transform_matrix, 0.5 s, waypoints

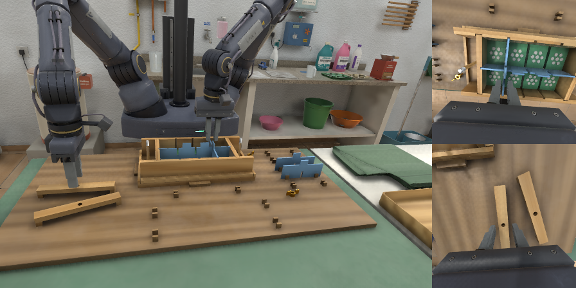R 497 -304 63, 0 0 -100, 100 1 0, 36. L 371 64 108, 0 0 -100, 1 -100 0, 13. Base. Camera 1114 -108 452, -87 22 -43, 21 98 7
right matrix: -0.007 1.000 0.005 0.497 1.000 0.007 0.000 -0.304 0.000 0.005 -1.000 0.063; gripper: 0.036
left matrix: 1.000 0.011 -0.003 0.371 0.011 -1.000 -0.002 0.064 -0.003 0.002 -1.000 0.108; gripper: 0.013
base: 0.000 0.000 0.000

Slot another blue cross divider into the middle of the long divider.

right matrix: -0.007 1.000 0.002 0.497 1.000 0.007 -0.001 -0.304 -0.001 0.002 -1.000 0.063
left matrix: 0.883 0.469 -0.001 0.407 0.469 -0.883 -0.003 0.138 -0.002 0.002 -1.000 0.158; gripper: 0.017
